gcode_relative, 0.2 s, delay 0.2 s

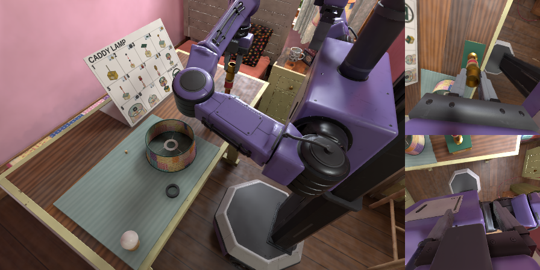R 146 -145 1166, 0 0 -100, 0 -100 0, 94. L 373 -117 1007, 0 0 -100, -100 -6 0, 30. Base. Camera 175 546 1436, 26 -58 -77, -89 -46 5

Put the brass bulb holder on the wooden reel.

T2 G91 G1 X-0.1 Y0.1 Z0.0 A-0.2 B0.0 C-5.0 S17.5
